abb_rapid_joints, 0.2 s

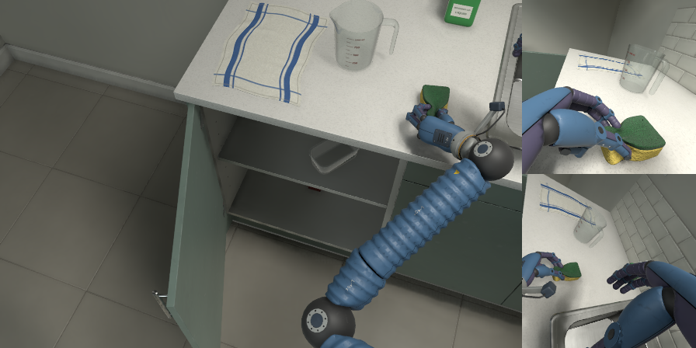R joints 137 42 -72 91 -98 101 -133, 774 -242 632, 0 0 -100, 100 0 0, 116, tips 15 -27 139, 23 111 142, 6 111 142, -11 111 137. L joints 100 10 -60 97 15 -98 131, 911 -140 417, 68 -51 -53, -61 -80 0, 26, tips 16 -23 145, 23 -62 140, 6 -65 140, -9 -32 64. Torso joints 91. Camera 307 515 1449, 51 -17 -84, -40 -91 -6
T_ROB_R: MoveAbsJ [137.4,42.4,-71.7,91.2,-97.8,101.3,-133.3], vmax, fine, tool0;
T_ROB_R: g_MoveTo 116.2;
T_ROB_R: Set_thumb [15.0,-27.0,138.7];
T_ROB_R: Set_index [23.0,110.7,142.2];
T_ROB_R: Set_middle [6.1,110.9,142.1];
T_ROB_R: Set_ring [-10.5,111.5,137.5];
T_ROB_L: MoveAbsJ [99.7,10.3,-59.8,96.7,14.6,-97.8,131.4], vmax, fine, tool0;
T_ROB_L: g_MoveTo 25.9;
T_ROB_L: Set_thumb [15.6,-22.6,145.5];
T_ROB_L: Set_index [23.2,-62.3,140.1];
T_ROB_L: Set_middle [6.3,-64.7,140.2];
T_ROB_L: Set_ring [-8.7,-32.5,64.0];
Set_torso [91.2];

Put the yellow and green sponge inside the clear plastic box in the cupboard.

T_ROB_R: MoveAbsJ [137.5,42.4,-71.6,91.2,-97.8,101.3,-133.3], vmax, fine, tool0;
T_ROB_L: MoveAbsJ [100.9,11.7,-58.6,98.4,17.0,-98.4,130.1], vmax, fine, tool0;
T_ROB_L: g_MoveTo 13.6;
T_ROB_L: Set_thumb [15.2,-26.8,145.5];
T_ROB_L: Set_index [23.1,-56.5,139.8];
T_ROB_L: Set_middle [6.0,-57.4,139.5];
T_ROB_L: Set_ring [-8.7,-33.4,61.1];
